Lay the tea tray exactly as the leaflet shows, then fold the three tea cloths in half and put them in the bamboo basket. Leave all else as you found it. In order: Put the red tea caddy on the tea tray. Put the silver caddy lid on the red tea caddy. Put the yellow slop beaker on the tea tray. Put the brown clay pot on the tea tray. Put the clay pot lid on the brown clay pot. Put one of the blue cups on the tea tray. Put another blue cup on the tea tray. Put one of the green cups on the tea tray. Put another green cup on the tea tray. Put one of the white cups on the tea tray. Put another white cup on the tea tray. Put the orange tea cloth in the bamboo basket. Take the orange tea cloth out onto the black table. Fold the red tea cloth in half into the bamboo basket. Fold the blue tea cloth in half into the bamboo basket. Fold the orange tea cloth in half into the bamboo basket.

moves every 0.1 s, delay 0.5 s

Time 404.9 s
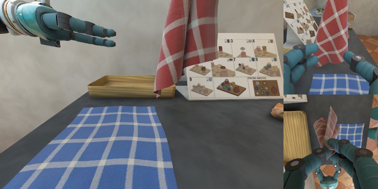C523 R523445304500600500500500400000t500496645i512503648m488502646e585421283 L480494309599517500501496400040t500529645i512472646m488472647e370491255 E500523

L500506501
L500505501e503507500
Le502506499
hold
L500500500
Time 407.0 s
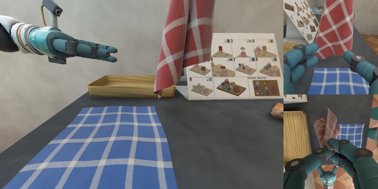C522 R520441306500600500501500400000t500496645i512503648m488502646e583417285 L477497312599517501501496400040t500529645i512472646m488472647e370495256 E500523

hold
R500500500500499499500
R500500500501498498500e498494497
R499500501502498497500e497491495
R499499501502498496500
R499499501502497495500e493492497
R499499501502496495500e494490495
R499500501502495494500e493489494
R500500501503495493500e492487493
R499499501504495492500e491486492
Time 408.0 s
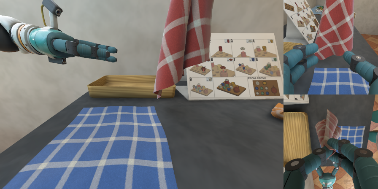C523 R522445304504600502503502400000t500496645i512503648m488502646e584418282 L479501310599517500501496400040t500529645i512472646m488472647e372498254 E500523

R499499501504494491500
R499500502504493491500
R499499502504493490500e488491495
R499499502505492489500e486486491
R499499501505491488500e487487491
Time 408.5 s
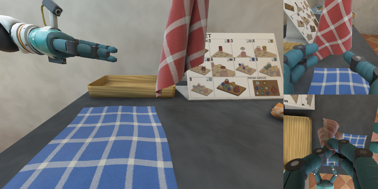C522 R520441307516598508513506401000t500496645i512503647m488502646e578408281 L477497312599517501501496400040t500529645i512472646m488472647e370494256 E500523

R499499501505491488500e486488492
R499499502506491488500e486489492
R498499502506491488500
R499500502505492488500e488492494
R499500502505492488500
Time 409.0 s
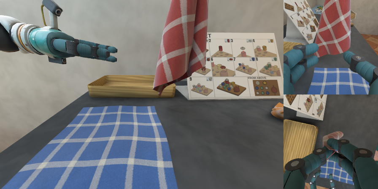C522 R520440308533592520529510405000t500496645i512502647m488502646e571402278 L477497312599517501501496400040t500529645i512472646m488472647e370494256 E500523

R499499502505492489500e490493494
R500500502504493490500
R499500501504493491500
R499500501504494491500e493495495
R500500501504494491500
